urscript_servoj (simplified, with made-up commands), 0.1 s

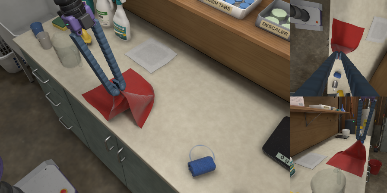R joints 15 26 122 -38 26 -70, 608 -273 194, 11 -31 -94, 99 0 11, 2. Torso joints 312. Camera 277 -747 882, 43 42 -80, 69 -72 -1
servoj([0.2688, 0.4487, 2.1358, -0.6719, 0.4519, -1.2255])
rq_move(253)
set_torso([0.312])

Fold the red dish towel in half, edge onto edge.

servoj([0.2741, 0.4500, 2.1315, -0.6477, 0.4525, -1.2509])
rq_move(255)
